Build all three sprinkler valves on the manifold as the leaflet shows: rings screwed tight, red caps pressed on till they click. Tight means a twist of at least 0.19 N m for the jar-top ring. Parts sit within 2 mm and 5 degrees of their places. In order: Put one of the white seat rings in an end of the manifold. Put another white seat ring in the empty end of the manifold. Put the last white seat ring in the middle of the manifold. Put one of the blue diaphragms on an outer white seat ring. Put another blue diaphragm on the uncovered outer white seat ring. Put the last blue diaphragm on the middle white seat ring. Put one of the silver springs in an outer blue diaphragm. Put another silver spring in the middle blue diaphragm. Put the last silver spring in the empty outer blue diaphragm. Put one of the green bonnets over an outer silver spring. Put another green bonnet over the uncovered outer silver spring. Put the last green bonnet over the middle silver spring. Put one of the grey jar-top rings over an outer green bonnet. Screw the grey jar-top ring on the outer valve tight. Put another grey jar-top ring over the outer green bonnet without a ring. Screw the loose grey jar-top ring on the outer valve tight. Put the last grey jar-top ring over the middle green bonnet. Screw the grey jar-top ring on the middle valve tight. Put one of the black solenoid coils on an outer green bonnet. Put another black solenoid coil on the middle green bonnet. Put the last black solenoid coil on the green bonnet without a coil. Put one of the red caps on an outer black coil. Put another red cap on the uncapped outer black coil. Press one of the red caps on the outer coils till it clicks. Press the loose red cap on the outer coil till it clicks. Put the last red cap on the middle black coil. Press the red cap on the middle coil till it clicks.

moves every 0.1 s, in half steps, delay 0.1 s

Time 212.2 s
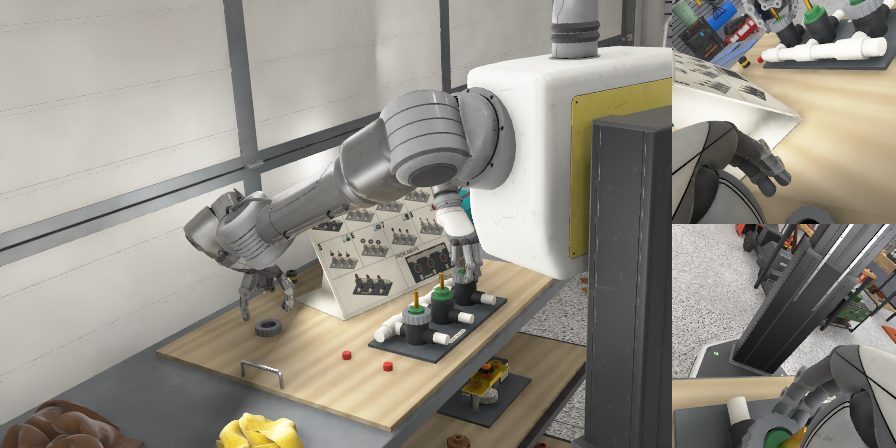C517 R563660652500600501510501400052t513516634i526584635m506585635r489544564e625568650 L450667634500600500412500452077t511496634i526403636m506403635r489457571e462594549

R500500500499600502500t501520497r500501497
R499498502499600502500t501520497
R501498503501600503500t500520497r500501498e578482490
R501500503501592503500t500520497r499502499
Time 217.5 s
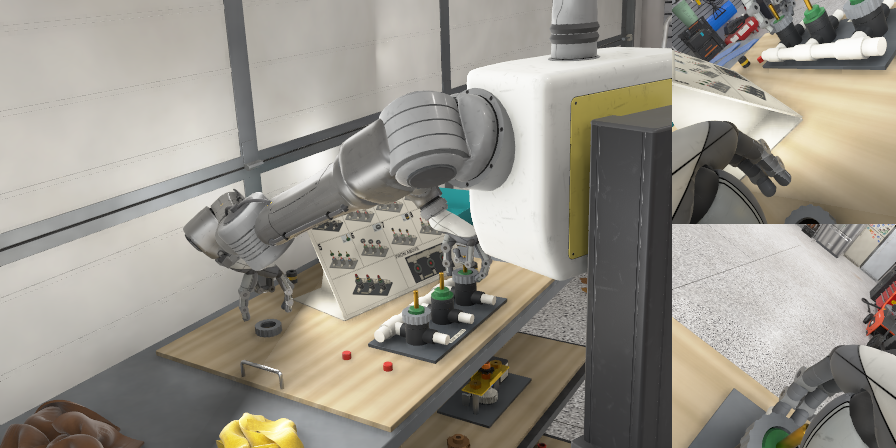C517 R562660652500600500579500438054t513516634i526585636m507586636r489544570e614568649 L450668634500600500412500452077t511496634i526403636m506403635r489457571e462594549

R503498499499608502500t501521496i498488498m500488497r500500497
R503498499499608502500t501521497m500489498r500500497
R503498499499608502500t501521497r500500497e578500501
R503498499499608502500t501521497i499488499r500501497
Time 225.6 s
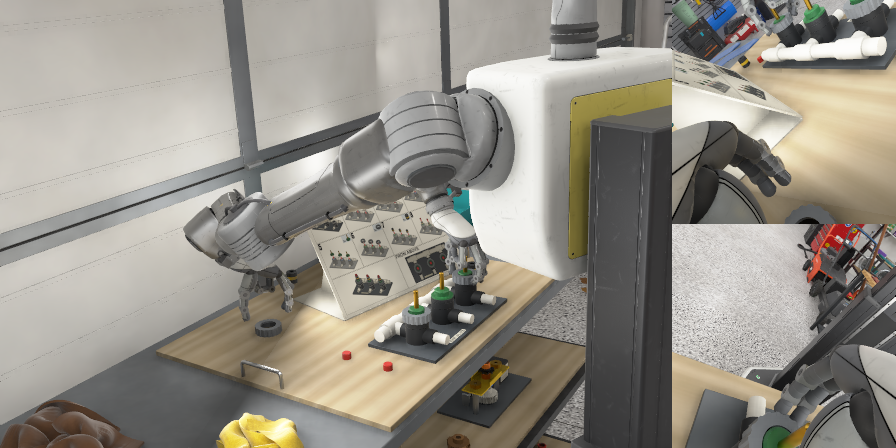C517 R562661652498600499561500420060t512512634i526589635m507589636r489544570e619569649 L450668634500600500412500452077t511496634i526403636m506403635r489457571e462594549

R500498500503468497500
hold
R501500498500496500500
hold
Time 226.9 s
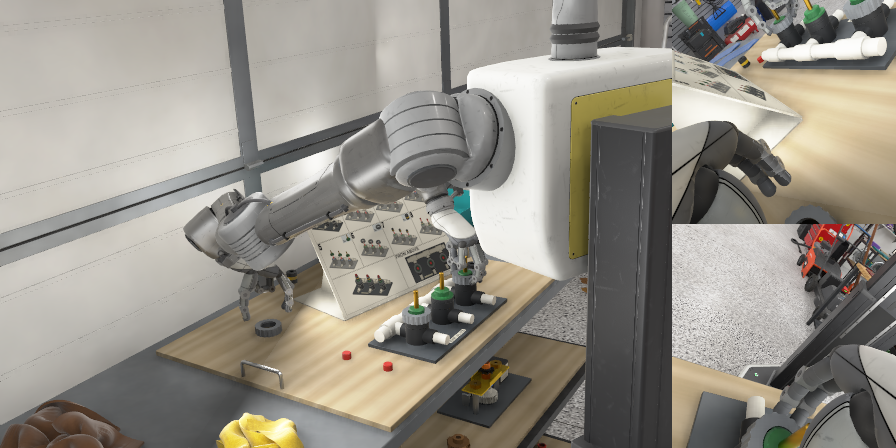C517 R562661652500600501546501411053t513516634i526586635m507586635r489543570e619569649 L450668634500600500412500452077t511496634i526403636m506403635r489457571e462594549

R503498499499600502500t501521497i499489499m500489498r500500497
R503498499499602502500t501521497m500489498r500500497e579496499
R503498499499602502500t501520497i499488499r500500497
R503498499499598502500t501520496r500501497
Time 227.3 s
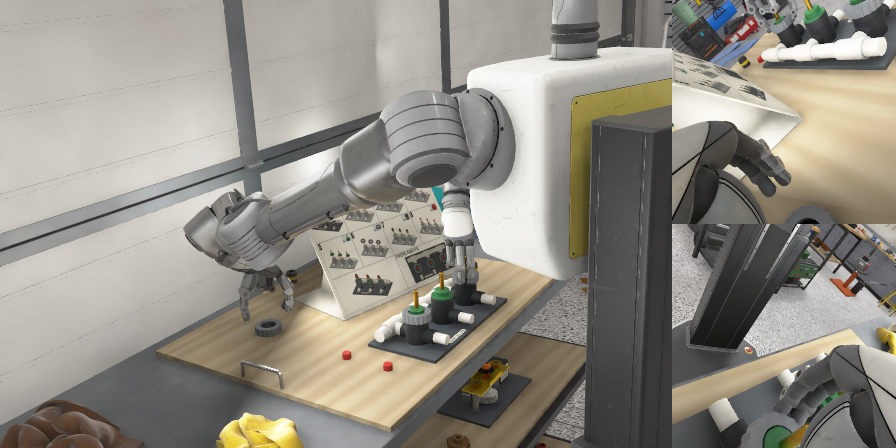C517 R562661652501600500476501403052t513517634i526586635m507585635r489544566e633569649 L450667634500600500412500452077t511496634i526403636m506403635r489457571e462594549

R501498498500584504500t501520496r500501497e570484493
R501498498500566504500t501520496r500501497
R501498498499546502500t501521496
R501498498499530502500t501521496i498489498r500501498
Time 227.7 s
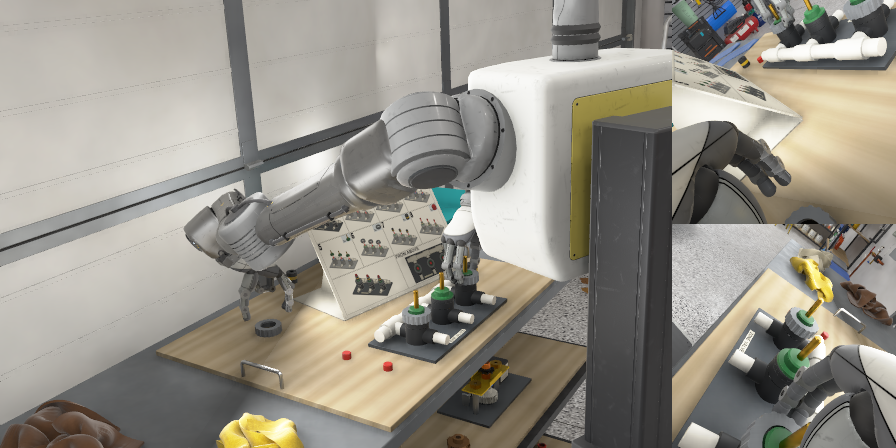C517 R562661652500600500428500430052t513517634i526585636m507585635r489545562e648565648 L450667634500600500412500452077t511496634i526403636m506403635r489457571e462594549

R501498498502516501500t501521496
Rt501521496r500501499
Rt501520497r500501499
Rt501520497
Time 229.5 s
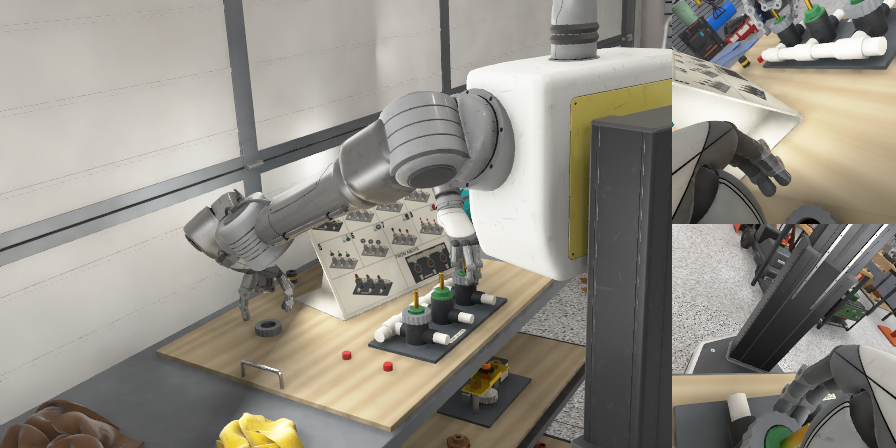C517 R563661652498600500527500404061t512512634i526589635m507589635r489544565e627570649 L450668634500600500412500452077t511496634i526403636m506403635r489457571e462594549

R502498496503390497500r500500504e429496494
R501498498503408497500r500500503
R499498497503428497500
R501498498503450499500
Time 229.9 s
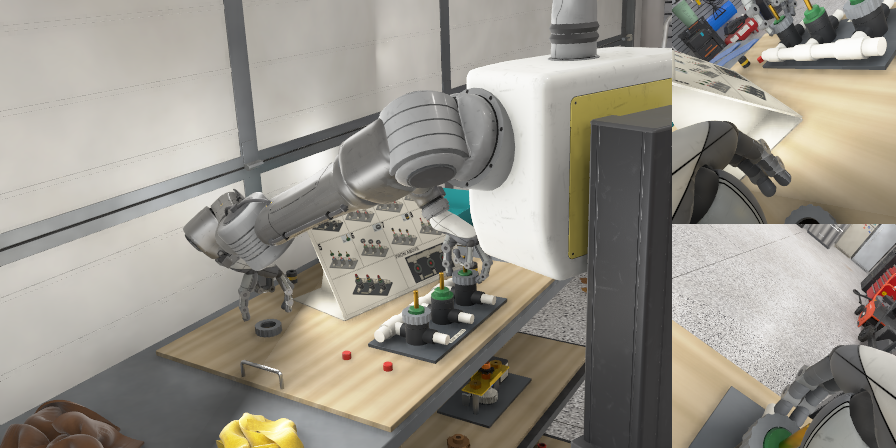C517 R562661652499600500583500445060t512513634i525588635m507589636r489543571e614569649 L450668634500600500412500452077t511496634i526403636m506403635r489457571e462594549

R501498498503466499500
R503498499
R501500498500494500500
R501500498500500500500
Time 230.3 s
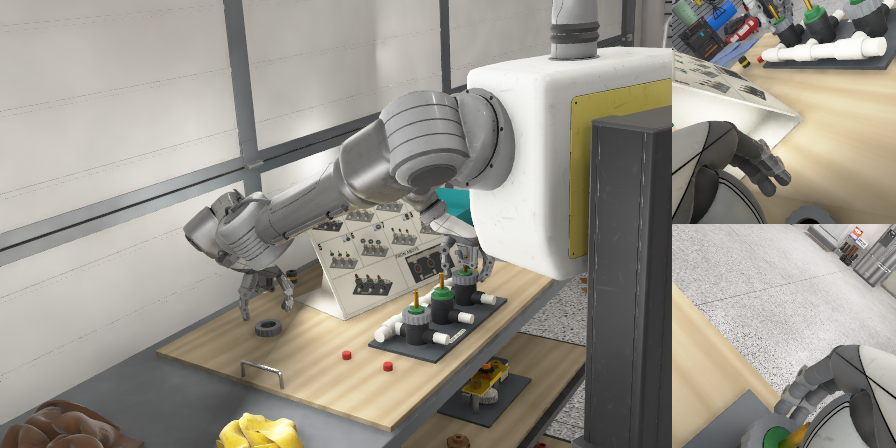C517 R562661652500600500593500463060t512513634i525588635m507589636r489543571e612568648 L450668634500600500412500452077t511496634i526403636m506403635r489457571e462594549

hold
Rt500502500i500498500m500498500
R503498499500502500500t501505500i500495500m500495500
R503498499500506500500m500495500
R503498499500514500500t500501500i501500500m500499500e494498499
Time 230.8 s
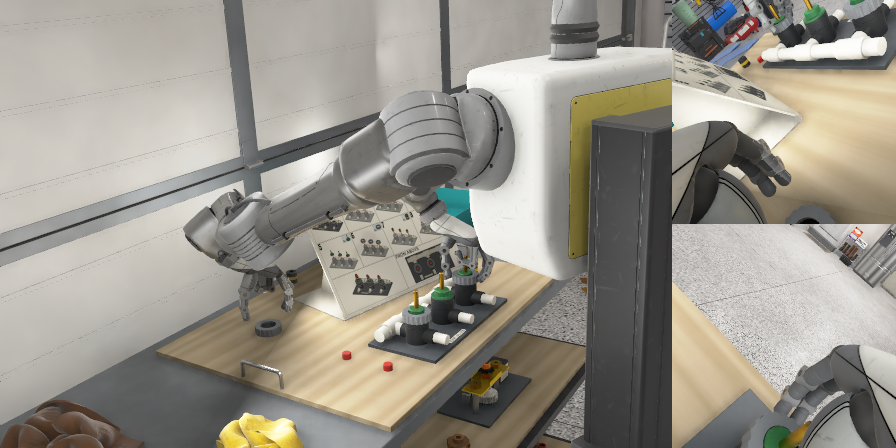C517 R562661652500600500593500463056t513514634i525587635m507587636r489543571e612569648 L450668634500600500412500452077t511496634i526403636m506403635r489457571e462594549

R501498498500524500500t500508500i500497500m500497499r500500499
R501498498500546500500t501516498i499494499m500493498r500500497
R503498499500568500500t501521497i499490499m499490498
R503498499499588502500t501520497m499490498r500500497
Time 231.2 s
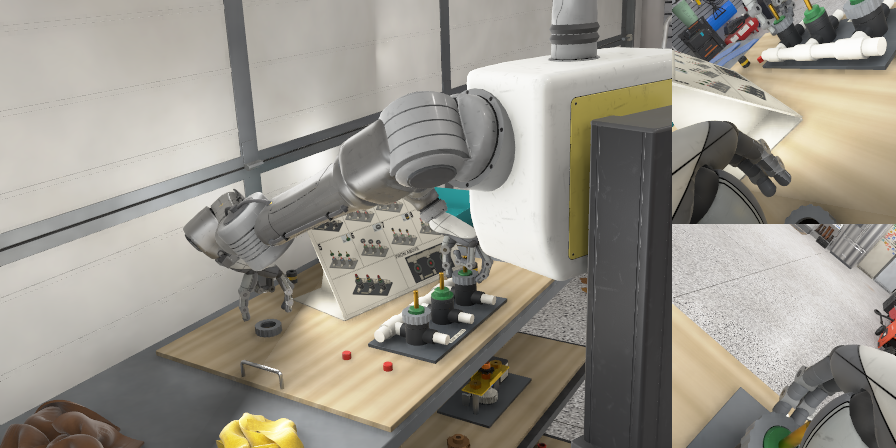C517 R562661652500600500584500446054t513516634i526586636m507586635r489543570e613569649 L450668634500600500412500452077t511496634i526403636m506403635r489457571e462594549

R503498497499600502500t501521496i499488498m500488497r500500497e544508504
R503498497499606502500t501521496r500500497
R503498499499608502500t501521496r500500497
R503498499499608502500t501521496r500501497e581500499
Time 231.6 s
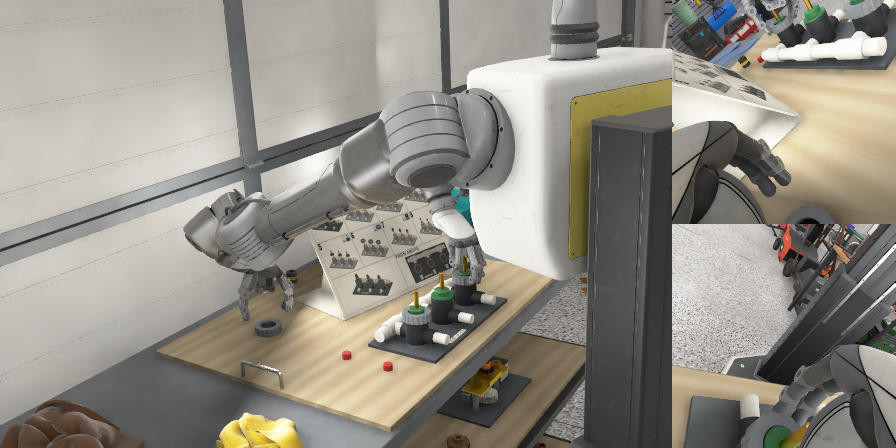C517 R562661652500600501531500405052t513517634i526585635m507585635r489543566e623570649 L450668634500600500412500452077t511496634i526403636m506403635r489457571e462594549

R503498499499608502500t501521496r500501497
R503498499499610502500t501521496i498489499r500501497e592484493
R503498499501606503500t501521496r500501498
R503496499501590503500t501521497
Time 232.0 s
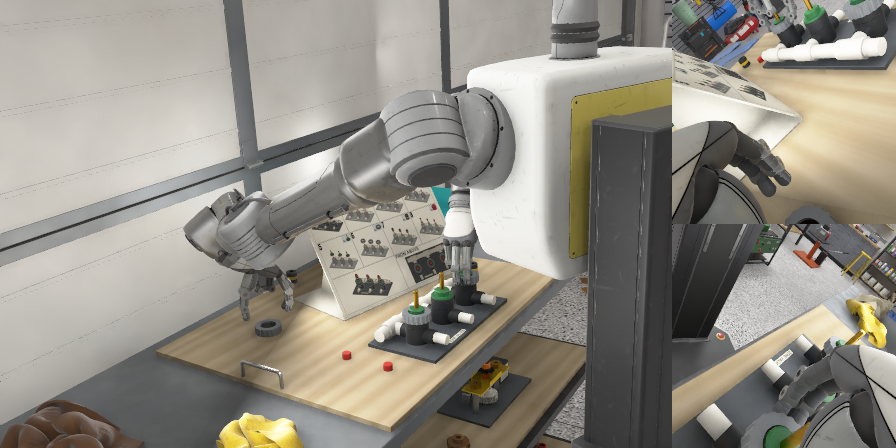C517 R562661652501600500454501411052t513517634i527585635m507585635r489544562e641568649 L450668634500600500412500452077t511496634i526403636m506403635r489457571e462594549

R501496498500570504500t501520497r500502499
R501496498501548503500t501520497m500489498e528480497
R501496498501532503500t501521496
R501496498501516503500t501521497
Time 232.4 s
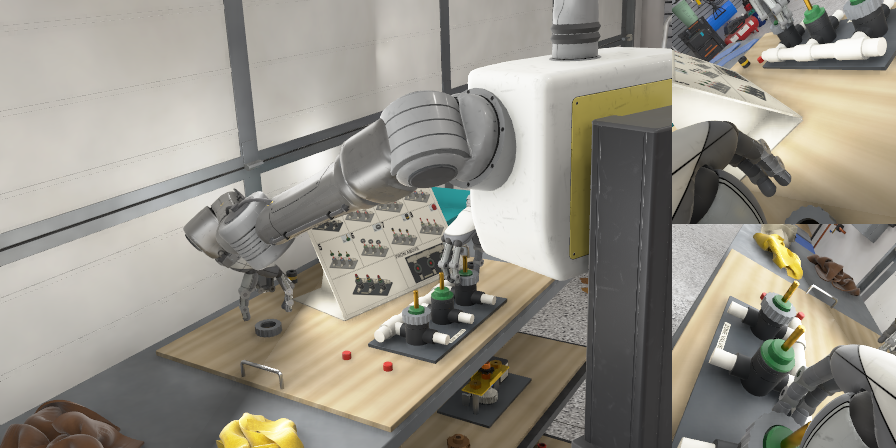C517 R563661652500600500416500446052t513517634i526585635m507586635r489546561e653563647 L450667634500600500412500452077t511496634i526403636m506403635r489457571e462594549

Rt501521496
Rt501520496
Rt501520496
Rt501515498i498491499m500491498
Rt500505500i499497500m500497500
R500498500500498500500t500499500i500501500m500501500
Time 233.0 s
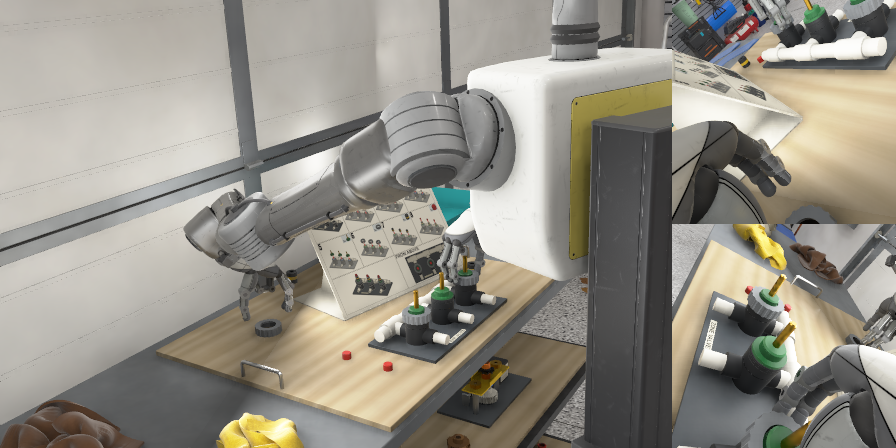C517 R563661652499600500412499453052t513517634i526586636m507586636r489547560e654562647 L450668634500600500412500452077t511496634i526403636m506403635r489457571e462594549

R500498500501496498500
R501498498501494498500t500499500i500501500m500501500
R499498497500484500500
R501498498500468500500t500497500i500502500m500502500
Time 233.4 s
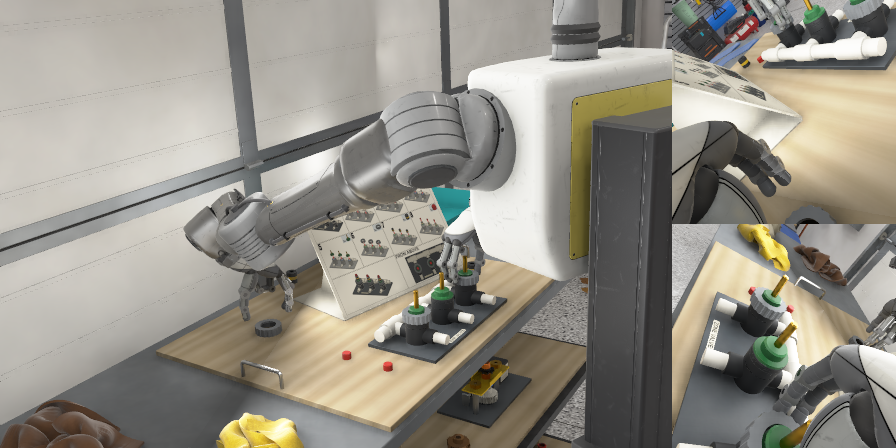C517 R563661652500600500413500451056t513515634i527588636m507588636r489547560e654562647 L450668634500600500412500452077t511496634i526403636m506403635r489457571e462594549

R502498496502440501500i500502500m500503500
R500498496502416501500e431530510
R498498495501404498500m500501500
R497498497499402497500i499499500m500498500r500498504
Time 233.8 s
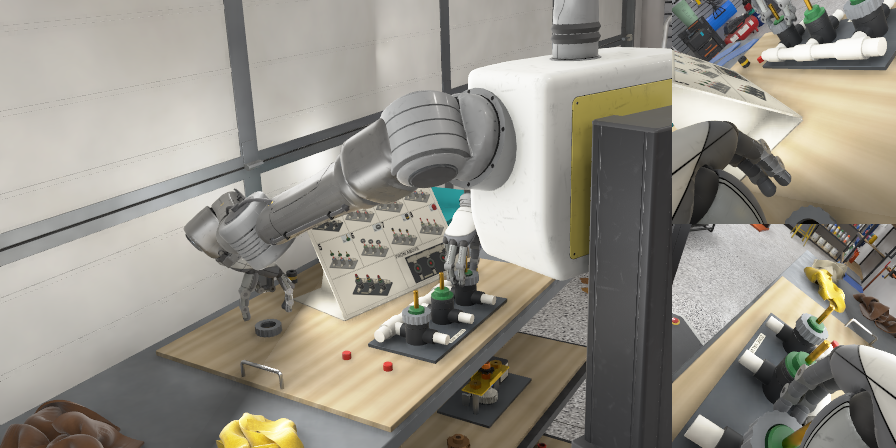C517 R563661652499600501446500416061t512513634i527590636m507591636r489547560e647567648 L450667634500600500412500452077t511496634i526403636m506403635r489457571e462594549

R499498497499400497500r500497507e397518506
R499496497501400498500r500497507
R499496497503400497500r500499506e404502501
R500498496503400497500r500500504
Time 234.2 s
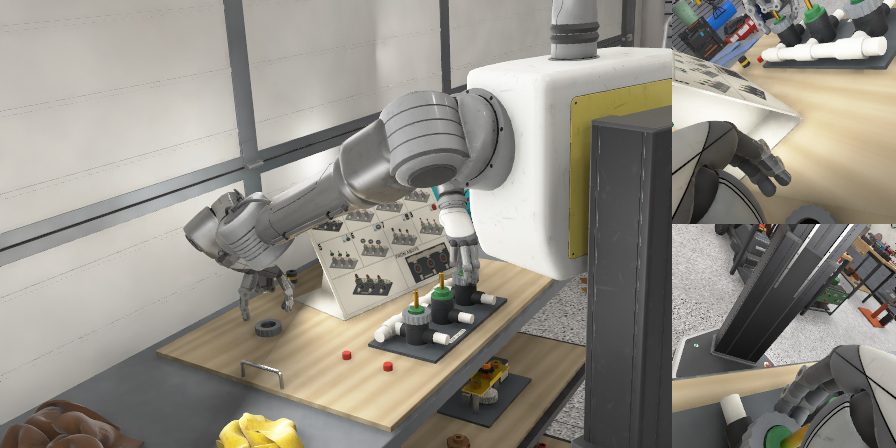C517 R563661652498600500514500401060t512513634i526589636m507589636r489543568e630570649 L450668634500600500412500452077t511496634i526403636m506403635r489457571e462594549

R499498497502400496500
R501498498502404496500e433500493
R501498498503418497500r500500501
R501498498503434499500
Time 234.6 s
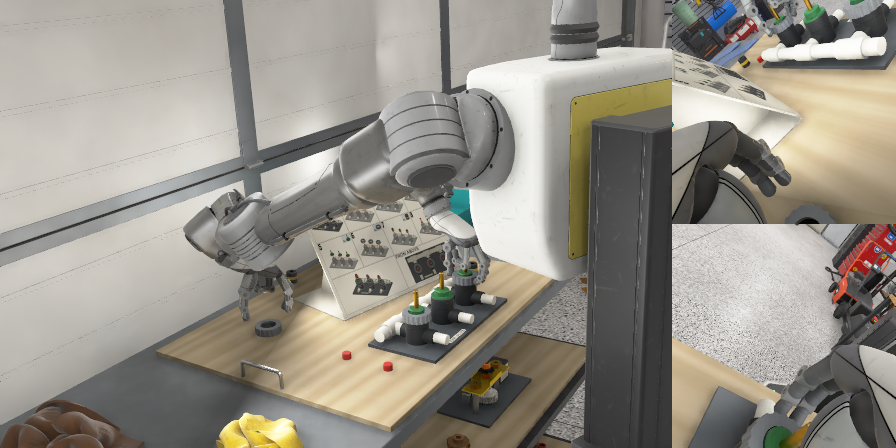C517 R562661652499600499574500433060t512513634i526589636m507589636r489544571e616570649 L450668634500600500412500452077t511496634i526403636m506403635r489457571e462594549

R502498496503454499500
R501498498503472499500
R503500499501486498500
hold
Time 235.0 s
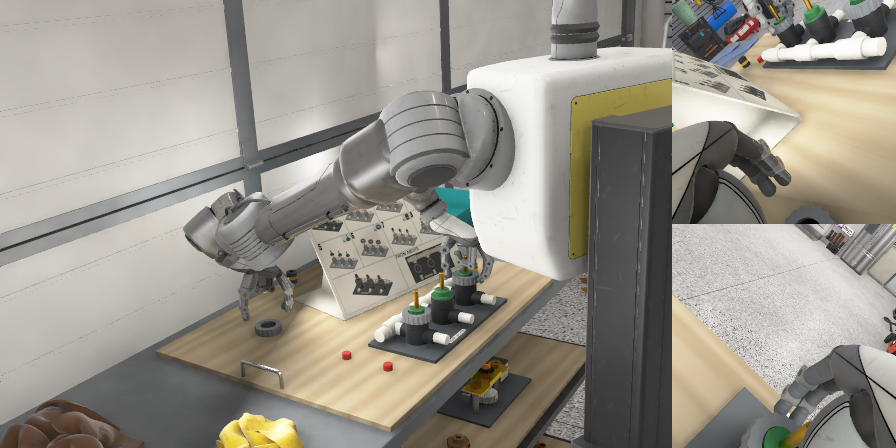C517 R562661652499600500590500457060t512513634i526589636m507589636r489544571e613569648 L450668634500600500412500452077t511496634i526403636m506403635r489457571e462594549

hold
hold
R501496498502502501500t501503500i500497500m500496500
R501496498502506501500t501505500i500495500m500494500
R503498499500514500500m500494499
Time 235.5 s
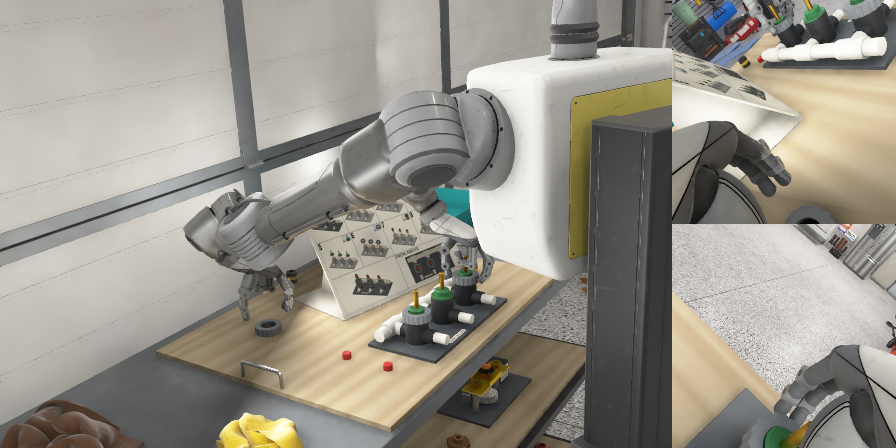C517 R562661652500600500591500458059t512513634i526588636m507588636r489544571e612569648 L450668634500600500412500452077t511496634i526403636m506403635r489457571e462594549

R503500499500526500500t500499500i500499500m500499499e498502499
R503500499500546500500t500507499i500497499m499496498r500500499
R501498498499568502500t501516498i499493499m499492498r500500497
R501498498499588502500t502522497i499490499m499489498e534508501
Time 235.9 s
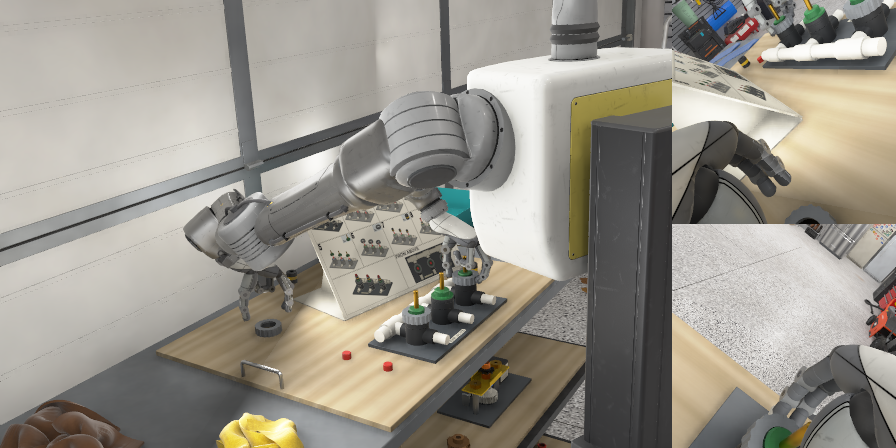C517 R562661652500600501581500441055t513514634i526586636m507586635r489544571e614569649 L450668634500600500412500452077t511496634i526403636m506403635r489457571e462594549

R503498499499602502500t501521497r500500497
R503498499499608502500t501521497i499489499m500488498r500500497
R503498499499608502500t501520497r500500497e575504502
R503498499499608502500t501520497r500500497
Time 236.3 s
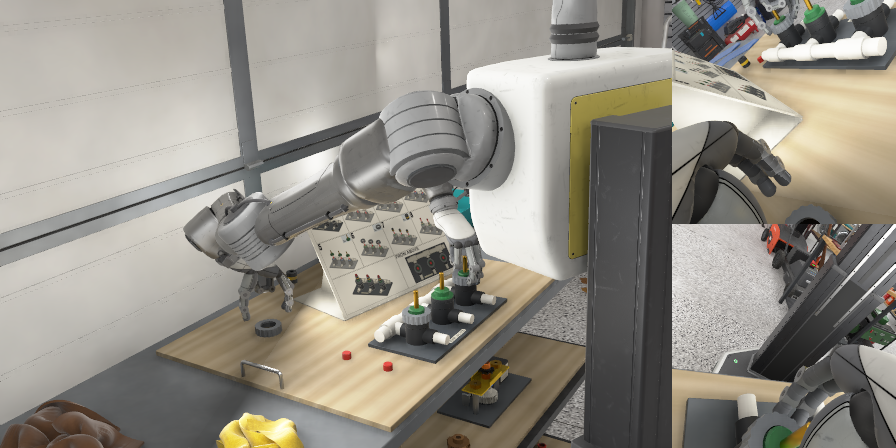C517 R562661652500600501524501403053t513516634i526585636m507585635r489544567e625570649 L450668634500600500412500452077t511496634i526403636m506403635r489457571e462594549

R503498499499608502500t501521496r500501497e587494496
R503498499499608502500t501521496r500501497
R503498499501606503500t501521496r500501497e585478490
R503498499500590504500t501520496
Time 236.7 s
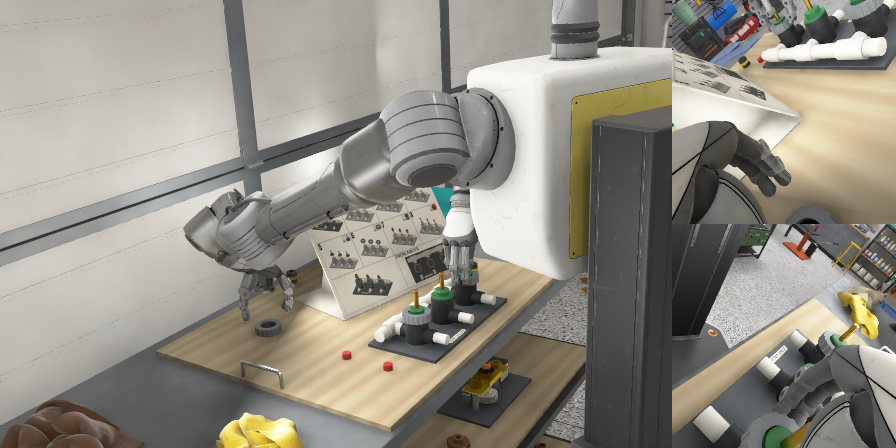C517 R562661652501600500449501414052t513516634i526585636m507585636r489544563e643568648 L450667634500600500412500452077t511496634i526403636m506403635r489457571e462594549

R503498499500572504500t501520496r500501498e544474495
R501498498501550503500t501520496
R501498498501530503500t501520497r500502499
R501498498501514503500t501520497
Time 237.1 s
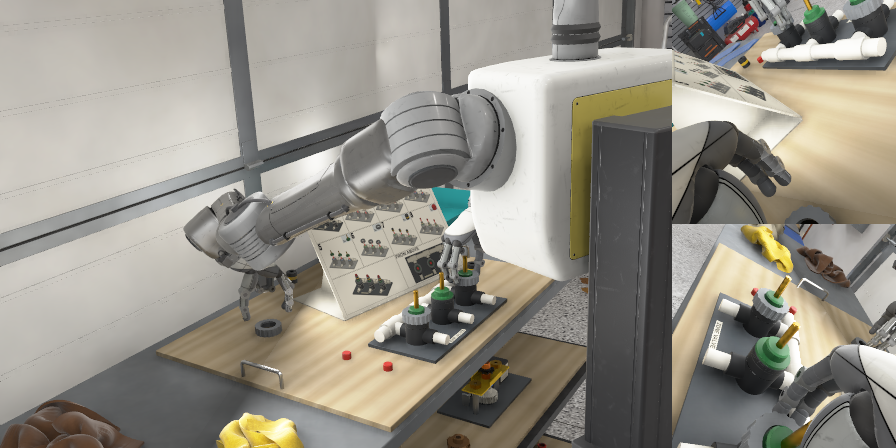C517 R562661652500600500412500452052t513516634i526585636m507585636r489546561e653562647 L450667634500600500412500452077t511496634i526403636m506403635r489457571e462594549

Rt501520497
Rt501520497
Rt501520497
Rt500515498i499492499m500491498
Rt500505500i500497500m500497500
Rt500499500i500501500m500501500
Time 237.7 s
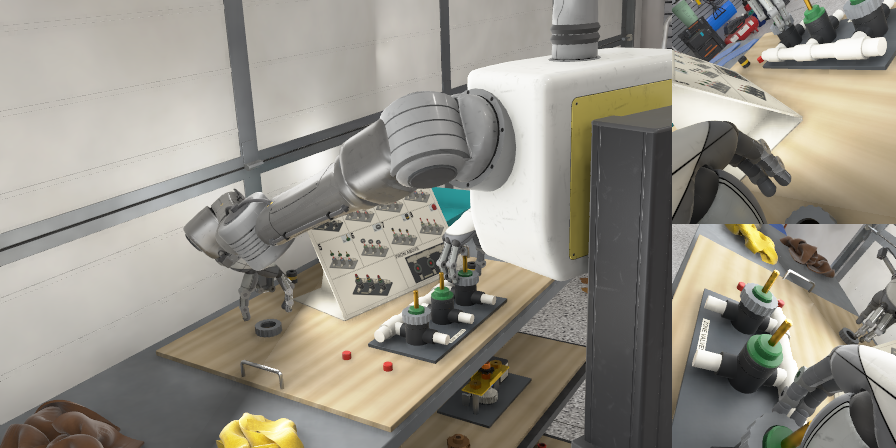C517 R562661652499600500409499458052t513516634i526585636m507585636r489547560e655562647 L450668634500600500412500452077t511496634i526403636m506403635r489457571e462594549

R500498500501498498500
R501498498501494498500i500501500m500501500
R501498498500482500500t500499500
R501500498500464500500t500497500i500502500m500503500
R502500496501432498500i500502500
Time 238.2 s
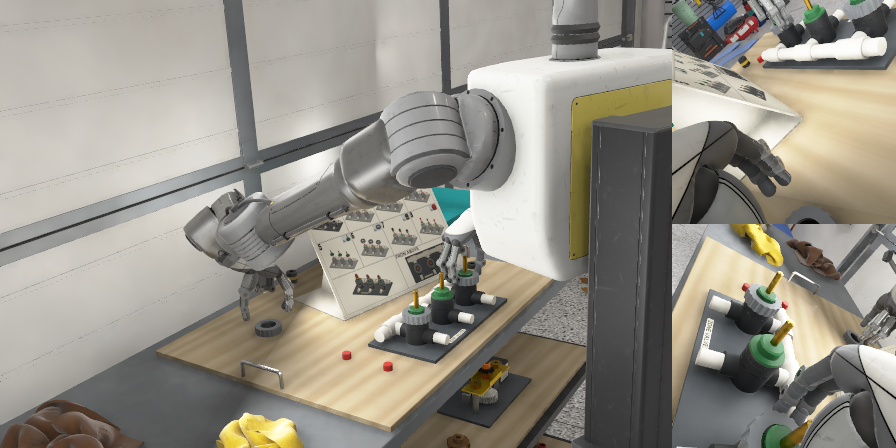C517 R563661652500600500412500452057t513515634i527588636m507588636r489547560e654562647 L450668634500600500412500452077t511496634i526403636m506403635r489457571e462594549

R502498496501404498500e424532511
R500496496500390500500
R497496497498386499500i499500500m500499500r500498503
R497498497499386497500r500498504e385516505
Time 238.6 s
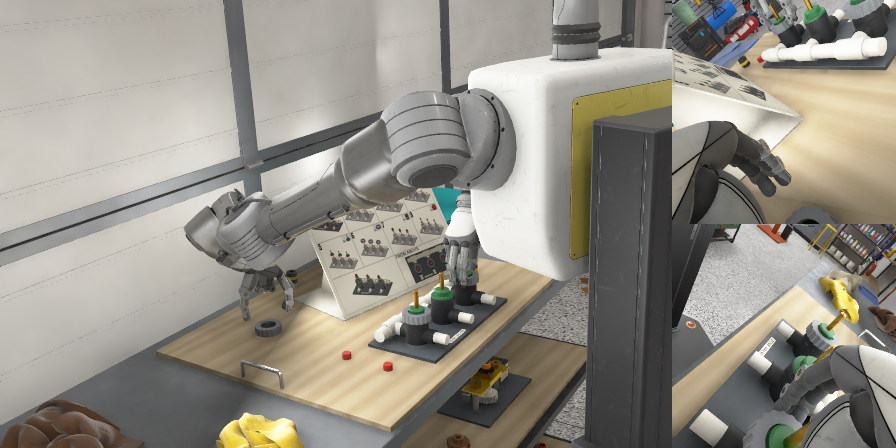C517 R563662652499600501455500411061t512512634i527590636m507590636r489547560e642568649 L450668634500600500412500452077t511496634i526403636m506403635r489457571e462594549

R497496497502388496500t500501500r500498506
R499496497503388497500m499499499r500499506
R501498498503390497500r500499506e411502495
R501498498503406497500r500499504
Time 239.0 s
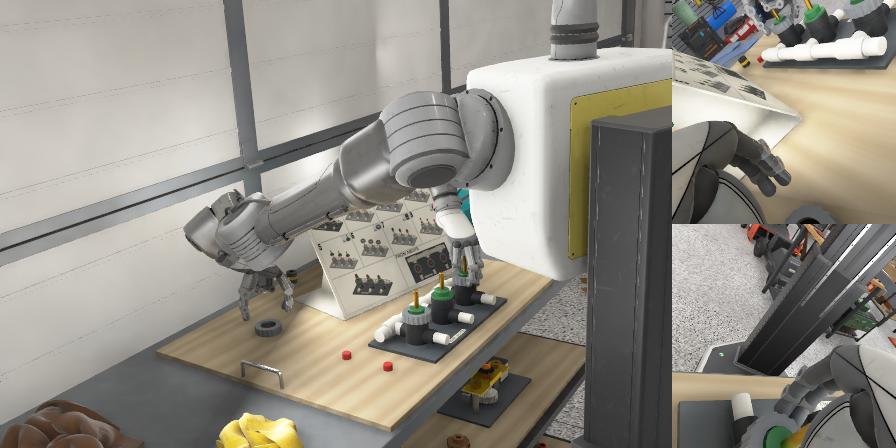C517 R562661652498600499534500406061t512512634i526590636m507589636r489544567e623571649 L450668634500600500412500452077t511496634i526403636m506403635r489457571e462594549

R500496500503424497500
R501498498503448497500r500500501
R501498498503468499500
R501500498503484499500r500500501
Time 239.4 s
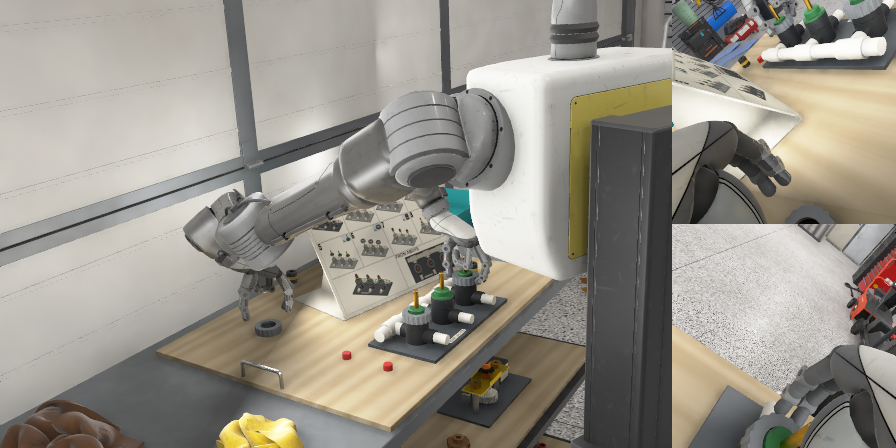C517 R562661652499600499579501438060t512513634i526590636m506589635r489543571e615570649 L450668634500600500412500452077t511496634i526403636m506403635r489457571e462594549

hold
hold
hold
R503498499500502500500t501504500i500497499m500497500
R503498499500506500500t501505500i500496499m500495500
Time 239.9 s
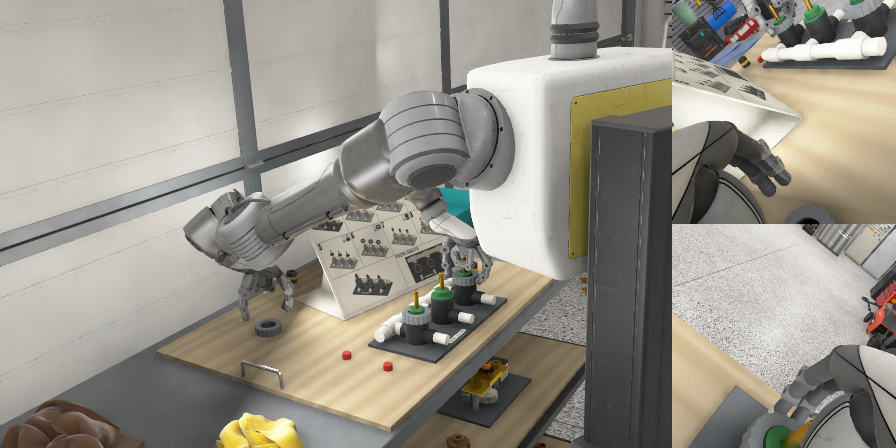C517 R562661652499600500583501444060t512513634i526590636m506589635r489543571e614570648 L450668634500600500412500452077t511496634i526403636m506403635r489457571e462594549

R503498499500512500500t501505500i500495500
R501498498500522500500t500500501i500500501m501500500
R501498498500542500500t500508499i500497500m500497499r500500499e509502499
R501498498500564500500t501516498i499493499m500493498r500500497
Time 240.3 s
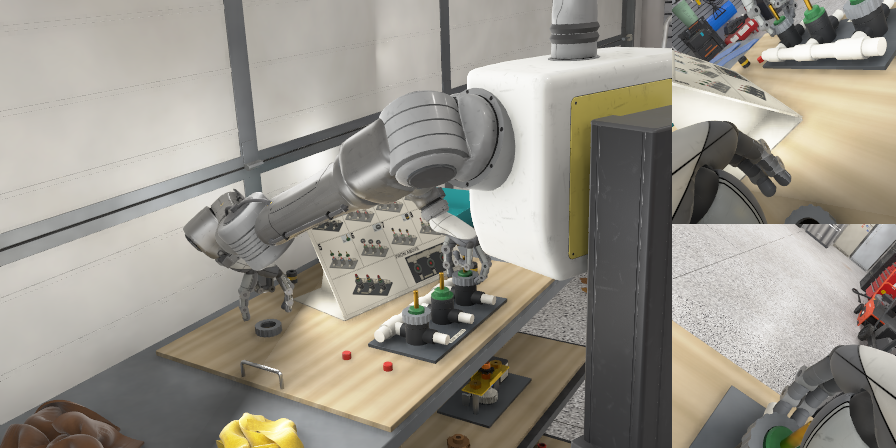C517 R562661652500600500578500437056t513515634i526587636m507586635r489543571e614570648 L450668634500600500412500452077t511496634i526403636m506403635r489457571e462594549

R503498499500582500500t502521496i499490498m499490498
R503498499499594502500t501520497i499490499r500500497e553502503
R503498497499600502500t501521497i499489499m500489498r500500497
R503498499499600502500t501521497r500500497
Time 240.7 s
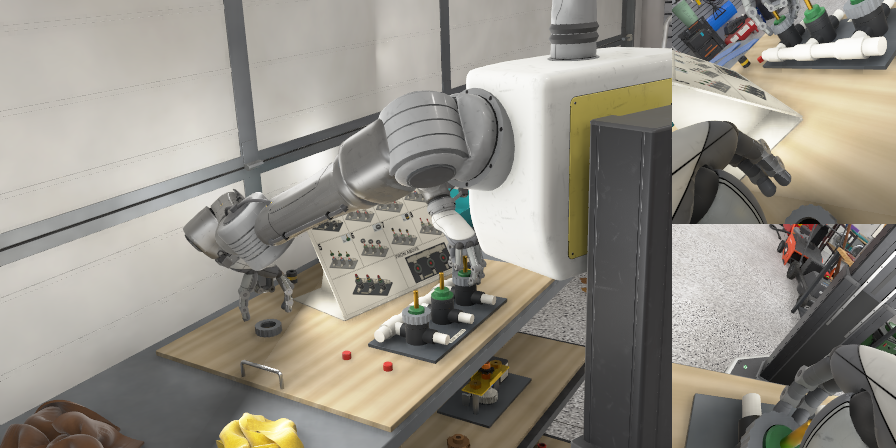C517 R562662652500600501534501406052t513517634i526586635m506586635r489544568e622570649 L450668634500600500412500452077t511496634i526403636m506403635r489457571e462594549

R503498499499600502500t501520497r500500497e580500497
R503498499499600502500t501521496r500501497
R503498499499600502500t501521496r500501497e584484492
R503498499499598502500t501521496r500501497
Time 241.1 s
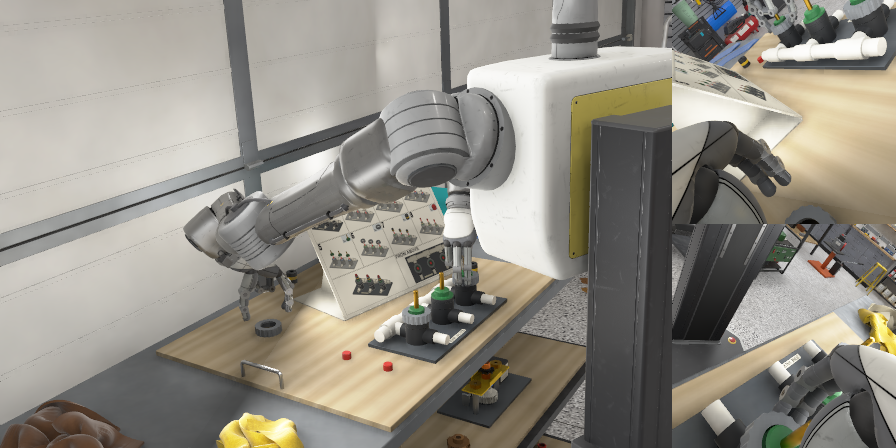C517 R562662652501600501463501407052t513517634i526586635m507585635r489544564e639569649 L450667634500600500412500452077t511496634i526403636m506403635r489457571e462594549

R503498499501584503500t501520496
R503498499501566503500t501520497r500501498e542478494
R501498498500546504500t501520497
R501498498501530503500t501520497m499489498r499502499
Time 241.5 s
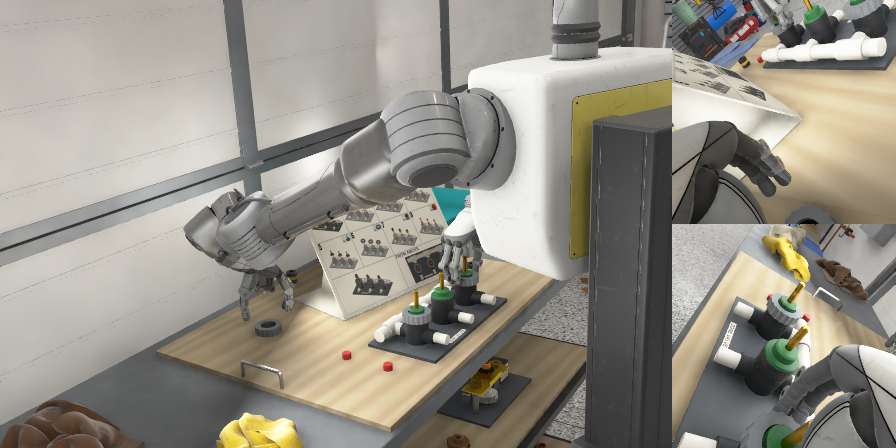C517 R563662652501600500417501444052t513517634i526586636m507586635r489545561e652564647 L450667634500600500412500452077t511496634i526403636m506403635r489457571e462594549

R501496498501514503500t501520496
Rt501520497
Rt501520497
R499498497500500500500t501520497
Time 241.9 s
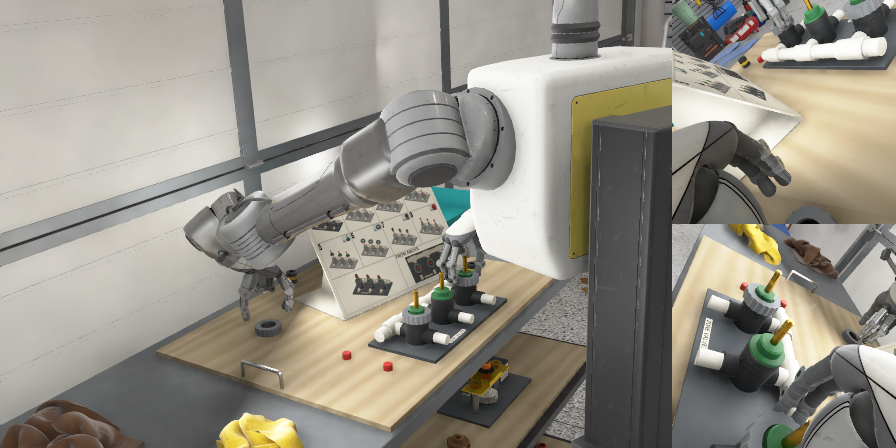C517 R563662652500600500410500456052t513517634i526586636m507586635r489547560e655562647 L450668634500600500412500452077t511496634i526403636m506403635r489457571e462594549

Rt501520496
Rt501515498i499491499m500492499
Rt500505500i500497500m500497500
R501498498t500499500i500501500m500501500
R501498498500498500500
R501498498500494500500i500501500m500501500
R501498498500482500500t500499500i500501500m500501500
R501498498501466498500t500498500i500503500m500503500
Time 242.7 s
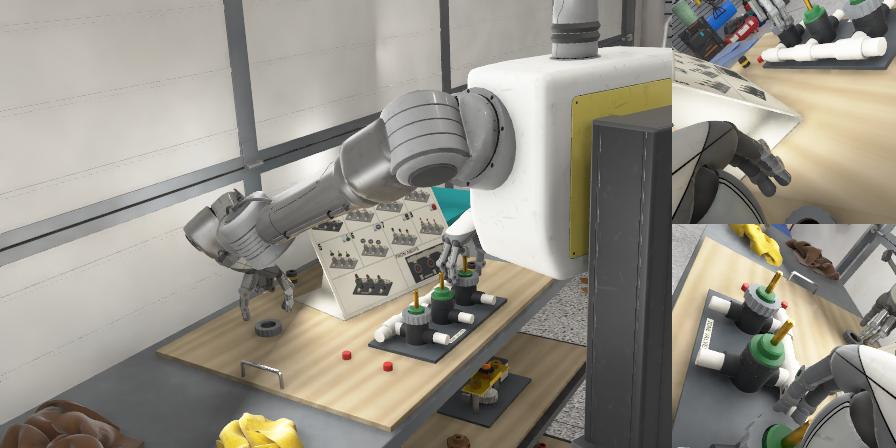C517 R562662652500600500411500454056t513515634i526588636m507587636r488547560e654563647 L450668634500600500412500452077t511496634i526403636m506403635r489457571e462594549

R502498496501436498500e451528507
R500498496500410500500m500501500
R497498497500396500500t500499500i500499500r500499501e406530512
R499498497501392498500t500499500m500499500r500498505
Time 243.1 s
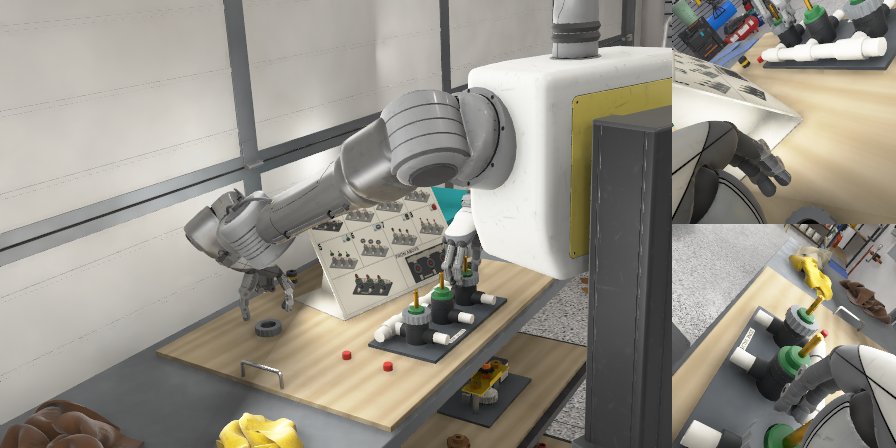C517 R563662652499600501438500422060t513514634i526590636m507590636r488547560e647568648 L450667634500600500412500452077t511496634i526403636m506403635r489457571e462594549

R499498497501392498500r501497507e393512507
R500496496501392498500i499499500r501498507
R499496497502392496500r500499506
R501498498502396496500e411504495
